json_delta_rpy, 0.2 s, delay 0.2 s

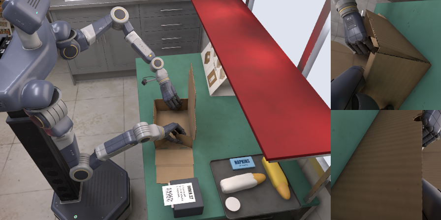R 563 -160 23, 64 -25 -73, 37 93 1, 0, tips 8 41 123, 22 54 125, 3 52 126, -12 51 121, -29 49 110. L 576 62 29, 52 -13 -85, 12 99 -8, 5, tips 15 -38 122, 20 -57 123, 4 -58 124, -12 -59 122, -28 -60 109. Base. Camera 424 -880 982, 7 69 -72, 99 -12 -1

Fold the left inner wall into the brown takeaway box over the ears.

{"left": {"position": {"x": 0.3, "y": -0.2, "z": 0.6}, "rotation": {"roll": -0.9, "pitch": 0.0, "yaw": -0.1}, "grip": 0.00, "thumb": {"thumb_x": 0.8, "thumb_y": -1.0, "thumb_z": -0.4}, "index": {"index_x": 0.3, "index_y": -0.1, "index_z": 0.9}}}
